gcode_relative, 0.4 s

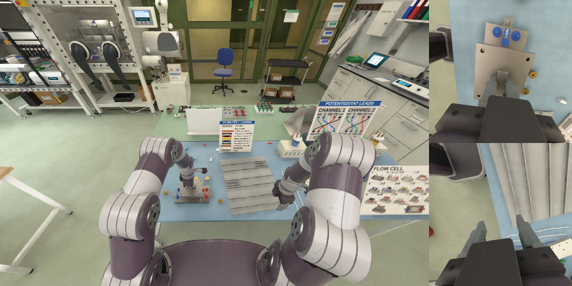R 335 -315 174, 1 0 -100, 100 0 1, 64. L 457 132 111, 1 0 -100, 100 0 1, 20. Base. Camera 26 -1 868, 72 -1 -69, -1 -100 0

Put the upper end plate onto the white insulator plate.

T2 G91 G1 X0.1 Y-0.1 Z-8.1 A0.0 B0.0 C0.0 S11.7
